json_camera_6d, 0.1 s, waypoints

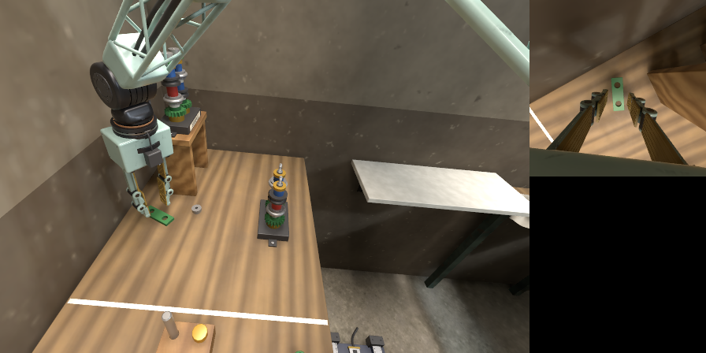R -314 74 680, -13 75 64, 62 -44 64, 50. Base. Camera 566, 8 -78 -62
{"arm": {"position": [-0.314, 0.074, 0.680], "rotation": [-0.770, -0.486, 0.413, 0.624, -0.443, 0.644], "gripper": 0.050}, "base": [0.000, 0.000, 0.000]}

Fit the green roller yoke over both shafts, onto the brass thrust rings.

{"arm": {"position": [-0.314, 0.072, 0.680], "rotation": [-0.874, -0.359, 0.328, 0.479, -0.513, 0.713], "gripper": 0.050}, "base": [0.000, 0.000, 0.000]}
